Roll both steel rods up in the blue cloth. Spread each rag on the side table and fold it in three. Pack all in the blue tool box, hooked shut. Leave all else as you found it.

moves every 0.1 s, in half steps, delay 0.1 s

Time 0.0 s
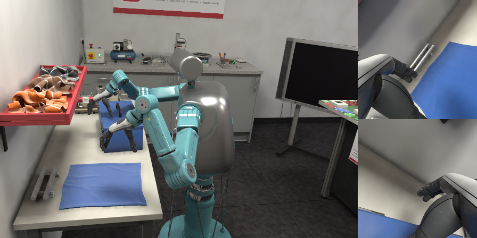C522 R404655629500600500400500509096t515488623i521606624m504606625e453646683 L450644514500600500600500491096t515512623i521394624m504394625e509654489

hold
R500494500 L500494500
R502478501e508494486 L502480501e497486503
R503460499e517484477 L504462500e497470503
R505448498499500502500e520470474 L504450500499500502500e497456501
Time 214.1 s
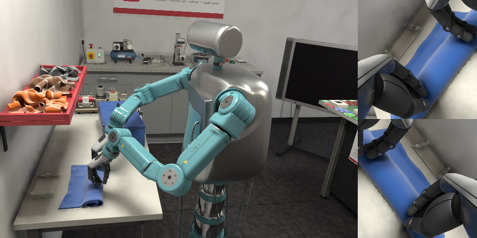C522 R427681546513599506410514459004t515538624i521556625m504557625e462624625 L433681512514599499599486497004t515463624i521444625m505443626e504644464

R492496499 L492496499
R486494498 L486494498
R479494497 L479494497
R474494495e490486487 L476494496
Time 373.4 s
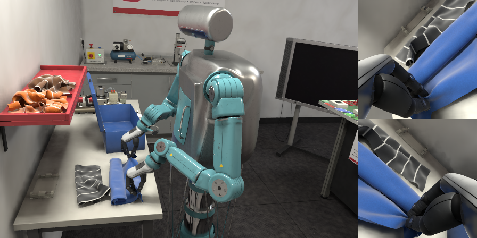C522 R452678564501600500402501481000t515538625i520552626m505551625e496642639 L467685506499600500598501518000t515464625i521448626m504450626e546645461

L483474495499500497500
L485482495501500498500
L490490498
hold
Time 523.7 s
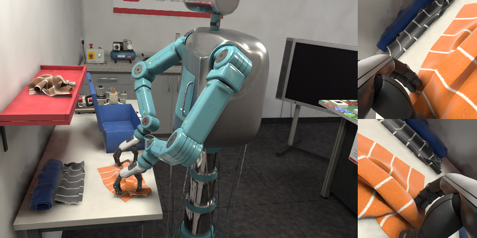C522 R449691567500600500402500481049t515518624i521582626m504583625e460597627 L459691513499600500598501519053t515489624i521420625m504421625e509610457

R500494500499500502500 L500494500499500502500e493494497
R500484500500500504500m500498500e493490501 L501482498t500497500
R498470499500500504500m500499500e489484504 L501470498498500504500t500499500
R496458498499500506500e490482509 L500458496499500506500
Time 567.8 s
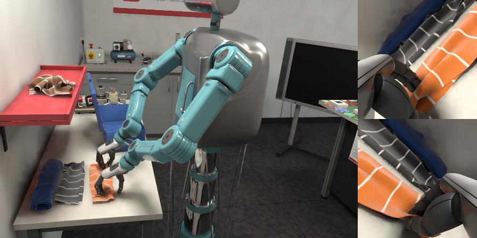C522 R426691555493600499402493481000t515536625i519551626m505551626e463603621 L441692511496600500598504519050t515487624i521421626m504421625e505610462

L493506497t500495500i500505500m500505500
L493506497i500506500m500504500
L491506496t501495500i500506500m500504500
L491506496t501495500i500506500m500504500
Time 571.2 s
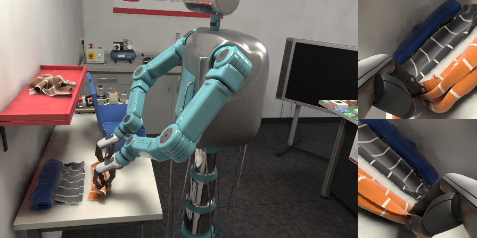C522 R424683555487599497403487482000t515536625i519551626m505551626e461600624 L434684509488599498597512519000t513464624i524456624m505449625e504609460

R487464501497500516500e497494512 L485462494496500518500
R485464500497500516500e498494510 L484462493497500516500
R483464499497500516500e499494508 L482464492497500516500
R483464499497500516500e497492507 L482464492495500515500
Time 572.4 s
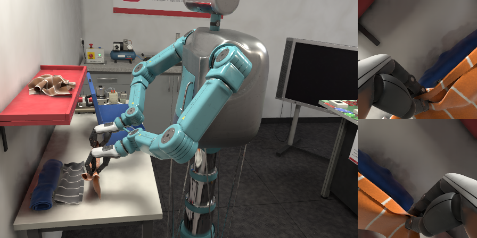C522 R416666554463593493409463483000t515537625i519551626m505551626e460598628 L426667506463593493591538518000t513464624i524456624m505449625e505607456

hold
hold
hold
hold
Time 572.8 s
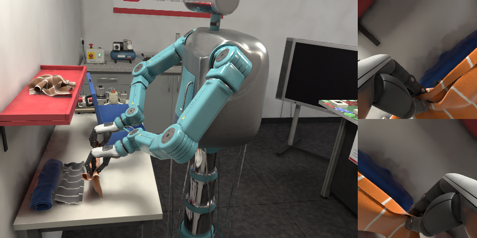C522 R416666554463593493409462483000t515537625i519551626m505551626e460598628 L426667506463593493591538518000t513464624i524456624m505449625e505607456

hold
hold
hold
hold
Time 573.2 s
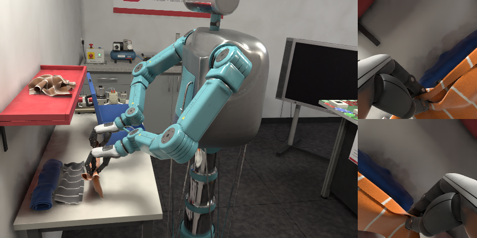C522 R416666554463593493409462483000t515537625i519551626m505551626e460598628 L426667506463593493591538518000t513464624i524456624m505449625e505607456

hold
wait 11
R496494500 L495494496
R490486498501500503500 L489484495497500501500
R481478494 L478474495
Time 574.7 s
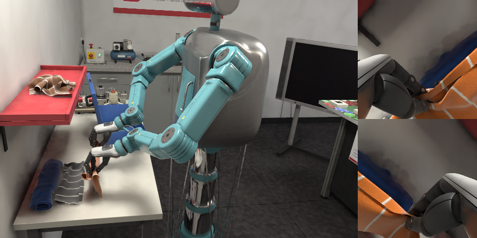C522 R416665554463593493409462483000t515537625i519551626m505551626e460597628 L425666506462592493591538518000t513464624i524456624m505449625e504607456

R474472491500500504500 L472468494498500504500e482482496
R464470488499500506500 L464466493498500505500e477480497
R459472489499500506500 L458472492498500505500
R455480489498500504500e485484485 L451478492
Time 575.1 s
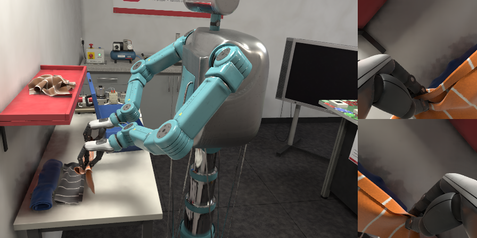C522 R409659552459591493411459483000t515537625i519551626m505551626e458595627 L418659504460591491589541517000t513464624i524456624m505449625e501603455

R450484489498500504500 L449484493500500504500
R446490489499500506500 L445488491499500506500
R444492488499500506500 L444492488499500506500
R441494489 L441494489500502504500
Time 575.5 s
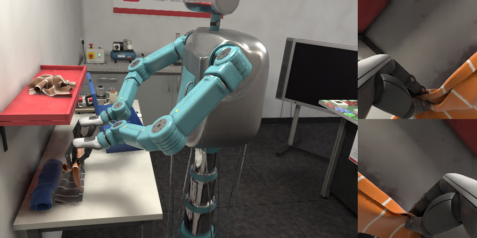C522 R398656550456590492412456483000t515537625i519551626m505551626e455593623 L407656502456590491588545517000t513464624i524456624m505449625e497601458

R441496489498500504500e491492472 L442496488500502504500
R441498489e490492467 L444498488
R446500489e493494466 L446502489
R453504492e496498470 L452504490
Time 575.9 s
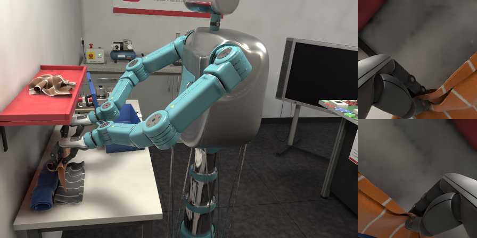C522 R387656548454589492413454483000t515537625i519551626m505551626e454591617 L396655500454589491587546516000t513464624i524456624m505449625e492599463

R461504494e497500472 L461504494
R472504494e499500478 L474504495
R482502496 L482502496
R492502499
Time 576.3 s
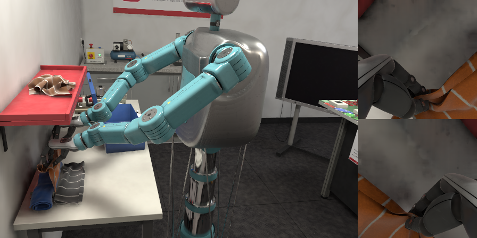C522 R378657546455589491413454483000t515537625i519551626m505551626e453591611 L387657499454589491587546516000t513464624i524456624m505449625e488598469

hold
R500500500
L500500500
hold
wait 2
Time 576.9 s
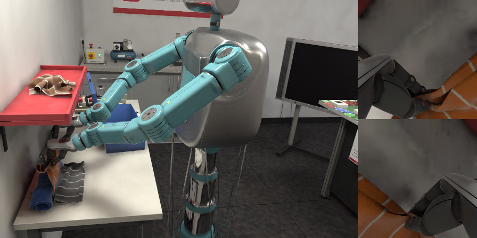C522 R378657546454589491413454483000t515537625i519551626m505551626e453591610 L387657499454588491587547516000t513464624i524456624m505449625e487598470

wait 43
R500506500501500498500 L500506500499500497500
R502514501502500496500 L500514500501498494500
R504520500501500492500 L504522502502498490500
R506526501501500487500 L505528502503500488500
R510530502502500486500 L510530502504500486500
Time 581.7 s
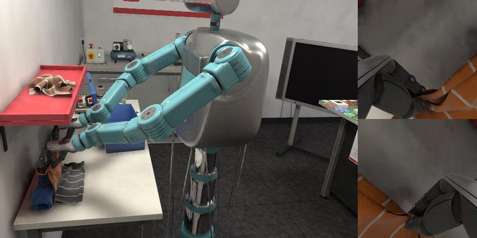C522 R378659546457590492412456483000t515537625i519551626m505551626e453592609 L387659499458590491589543517000t513464624i524456624m505449625e486598472

R514532502504500486500 L515532505504500486500
R521530503504500486500 L520532504502500486500
R524530504502500486500 L524530504502500486500e498498499
R526528505502500486500 L526528505502500486500
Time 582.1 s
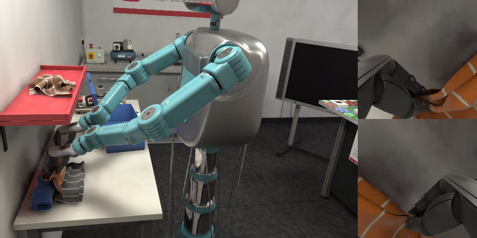C522 R381666546466594494408466482000t515537625i519551626m505551626e454593608 L390666500467594493592534518000t513464624i524456624m505449625e487599474

R526528505503500488500 L524528504503500488500
R526528505503500488500 L526528505503500488500
R526526505503500488500e499500502 L529526504503500488500
R526526505503500488500 L529526504501500487500
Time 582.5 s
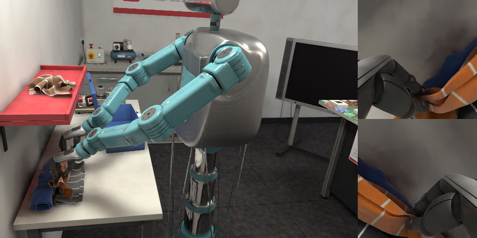C522 R387672547475597496405475482000t515537625i519551626m505551626e455594608 L396672501476597495595525519000t513464624i524456624m505449625e487599473

R525526507503500488500 L529528504501500487500
R528526506501500487500 L527526508503500488500
R528526506500500489500 L528526506502500490500m500506497
R528526506502500490500 L526526505502500490500
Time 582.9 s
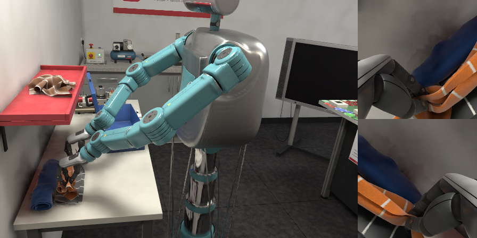C522 R393678549484599497403484482000t515537625i519551626m505551626e455595609 L402678502484599497597516519000t513464624i524456624m505449625e489601472

R528526506503500488500 L526526505503500488500
R523522503502500490500 L522522505502500490500
R518518504501500492500 L518518504501500492500
R512514503501500494500 L512514503501500494500
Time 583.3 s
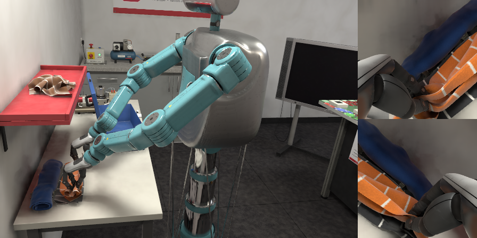C522 R399683550491600499402491481000t515537625i519551626m505551626e457597609 L408683503492600498598509519000t513464624i524456624m505450624e490603473

R508510501 L508508501500500496500
R504506500501500498500 L504504502
R502502501
hold
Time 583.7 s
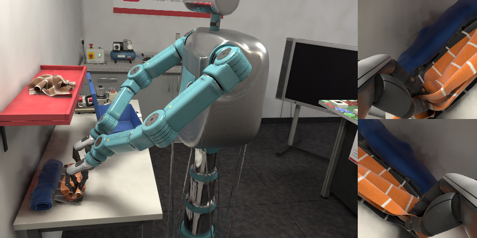C522 R401685550494600499402494481000t515537625i519551626m505551626e457598609 L410685503495600498598505519000t513464624i524456624m505450624e490603473

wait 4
R497498501
hold
R500500500
hold
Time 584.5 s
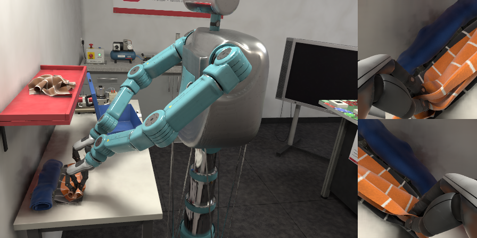C522 R401685550494600499402494481000t515537625i519551626m505551626e457597609 L410685503495600498598505519000t513464624i524456624m505450624e490603473

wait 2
R496492498499500502500 L496492498501500503500
R491484496499500506500 L490484498500500504500
R485474495499500508500e491486505 L481474498499502508500
R483468495498498510500 L477466498497502512500
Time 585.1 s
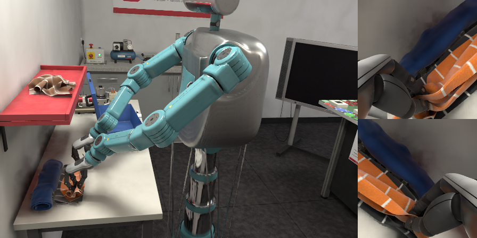C522 R400683550492600499402492481000t515537625i519551626m505551626e457597609 L409683503493600498598508519000t513464624i524456624m505450624e490603472

R478460495496498514500 L473458497498500514500e493486486
R476456494497500516500 L471454496499500517500e493486486
R475454493496500518500 L470454493496500518500e497488488
R476454494496500520500 L470452493496500520500e499492488
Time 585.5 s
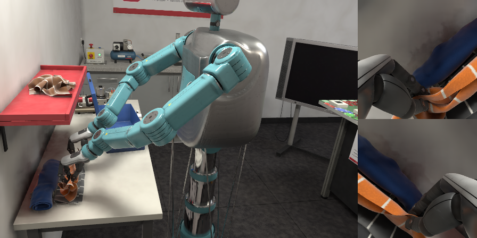C522 R395674548482598497404481481000t515537625i519551626m505551626e455594611 L402674502482598497597519518000t513464624i524456624m505450624e489600470

R476456496496500520500 L470454493496500520500e498494490
R476456496496500520500 L470456493497500521500e499496493
R473458497496500520500 L467456494497500521500e495492498
R474458495496500518500 L464456493496500518500e490490502
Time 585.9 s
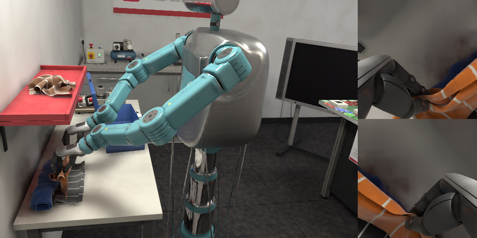C522 R390666547469595494407469482000t515537625i519551626m505551626e454592614 L396665501469595494593531518000t513464624i524456624m505450624e488599468

R472462494497500516500 L459456493495500515500
R470466493498500514500 L458462492497500516500
R467476494498500514500 L456474491498500514500
R466488494497500512500 L456486491497500512500
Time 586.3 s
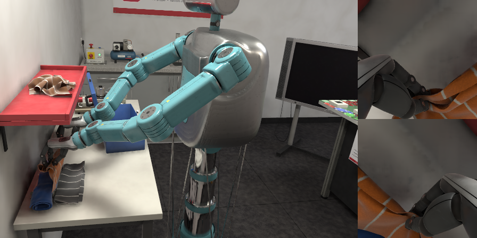C522 R382657546457590492412456483000t515537625i519551626m505551626e453591614 L386656499456590492588544517000t513464624i524456624m505450624e486597469

R468498493498500510500 L458494492498500510500
R472500494 L461500494499500506500
R479502497498500504500 L472502494
R486502496 L482502496499500502500
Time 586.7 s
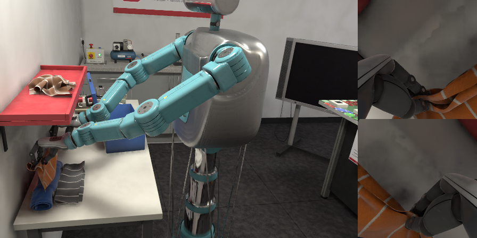C522 R376656545452587491414451483000t515537625i519551626m505551626e453592609 L377655498452587491586549516000t513464624i524456624m505450624e483596477

hold
L498500499499500502500
hold
hold
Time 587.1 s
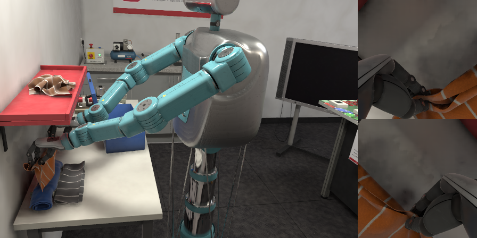C522 R375656544451587490415450483000t515537625i519551626m505551626e454592608 L376655497451587491585550516000t513464624i524456624m505450624e482595481

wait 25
R499506502501500498500 L502506501501500498500
R501512503502500496500 L505512502501500494500
R505520504502500495500 L510518502501500492500
R507524505501502492500 L514522502502500490500
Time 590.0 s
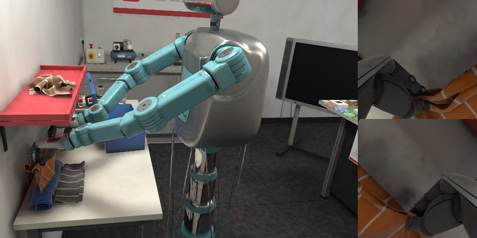C522 R375657545452587491414451483000t515537625i519551626m505551626e454593607 L377656497452588491586548516000t513464624i524456624m505450624e482595481

R513526506503500488500e498498495 L521526503501500487500
R520526504504500486500 L524526504502500486500
R524526506504500486500 L526526505502500486500
R528528506502500486500 L526526505502500486500
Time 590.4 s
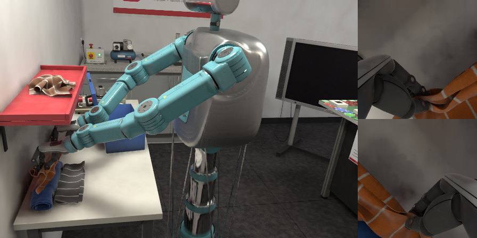C522 R378663546459591492411458483000t515537625i519551626m505551626e454593607 L381661498460591492590541517000t513464624i524456624m505450624e483596480

R526526505502500486500 L526526505504500486500
R524526504504500486500 L527526503504500486500
R524526504504500486500 L526528505501500487500
R524526504501500487500 L526528505501500487500
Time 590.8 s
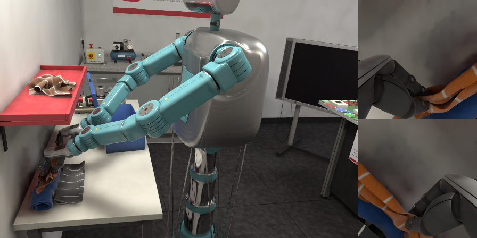C522 R383669547468595494407468482000t515537625i519551626m505551626e455594608 L387667499469595494593531518000t513464624i524456624m505450624e484597478

R524526506501500487500 L526526505503500488500e502502495
R524524504503500488500 L526526505503500488500e501502492
R526524505503500488500 L526526505503500488500e502504495
R526526505503500488500 L526526505503500488500
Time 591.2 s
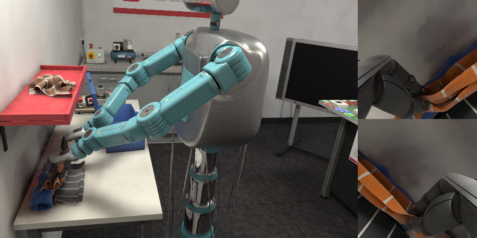C522 R388674548476597496405476481000t515537625i519551626m505551626e455595608 L392672500477597496595524518000t513464624i524456624m505450624e485598477

R525526507502500490500 L526526505502500490500
R526524505502500490500 L528528506500500489500
R526524505503500488500 L528528506501500487500
R524524504501500487500e500500496 L526526505503500488500
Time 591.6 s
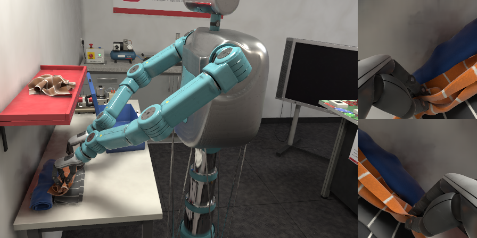C522 R395680549485599498403484481000t515537625i519551626m505551626e456596609 L399679502485599497597515519000t513464624i524456624m505450624e486600477

R520522504500500489500 L521522503503500488500
R516516503501500492500 L516518503502500490500
R513512501503500493500 L512514503501500494500
R508508501 L508510501
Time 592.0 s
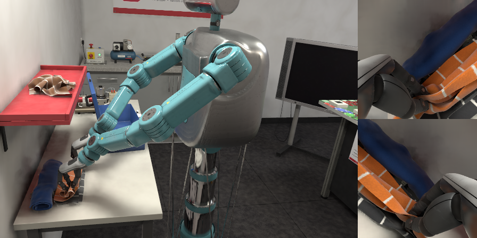C522 R399684550492600498402491481000t515537625i519551626m505551626e457597608 L403683502493600499598507519000t513464624i524456624m505450624e487601478

L504506500501500498500
hold
hold
hold
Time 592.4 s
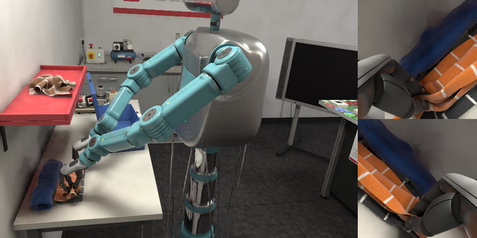C522 R401685550494600500402494481000t515537625i519551626m505551626e457597608 L405685503495600499598505519000t513464624i524456624m505450624e487601478

R500500500499500497500t502519493i501489495m500496497 Lt504482493i496506497m500503498
R502500501t501503498i502506501m499509500 L500500500499500497500t503498498i497491502m499490501
R502500501499500497500t500484500i502521501m499522501 L500502500500500496500t502516500i499475503m499477501
R504500500500500496500t500476500i501527499m499525500 L498500499500500496500t503522500i500469502m500475501
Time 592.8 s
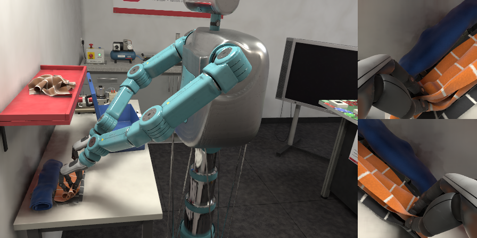C522 R401685550495600499402495481002t515538624i521554626m504556625e457597608 L405685503496600499598504519000t512464624i522453624m504445625e487601478

R506500501t500476500i500525499m500518499 L497500501500500496500t502523501i500472499
R506498501500500496500t500488500i500512499m500510499 L499498502502500496500t500512500i499483498m500490500
R506498501 L499498502502500496500t500504500i499493499
L499498497
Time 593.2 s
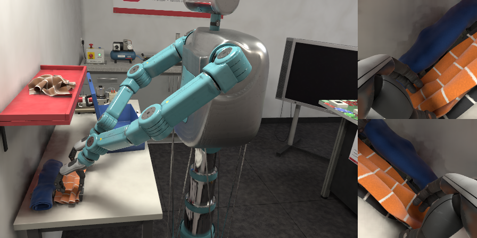C522 R402685550498600499402498481050t515514625i521580626m504578625e456596609 L405685503499600500598501519049t515486624i522422625m504422625e486601480

R502498501 Lm500499500
hold
hold
hold
R502492501 L502490501499500502500
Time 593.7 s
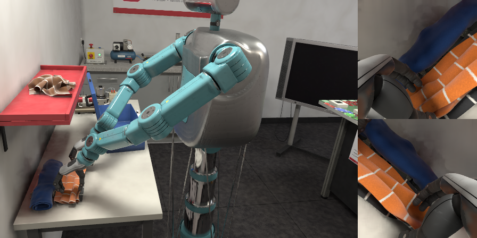C522 R403685550498600499402498481050t515514625i521580626m504579625e456596609 L405685503500600500598500519050t515486624i521421625m504421625e486600480

R504480500502500501500 L504480502
R506470501501502503500 L508470501500500504500
R510464502500500504500 L513464501499500506500
R513460506499500508500 L519460502498500510500
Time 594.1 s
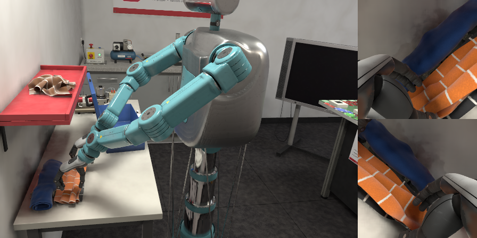C522 R403681550497600500402497481050t515514625i521580626m504579625e455595612 L405681503498600499598502519050t515486624i521421625m504421625e487600475

R517458505497500512500e492484534 L525460502497500512500e517496446
R517464505497500512500 L530466502499500513500e519496452
R513474506499500508500 L528472501498500510500
R509484504499500506500 L523482502499500506500
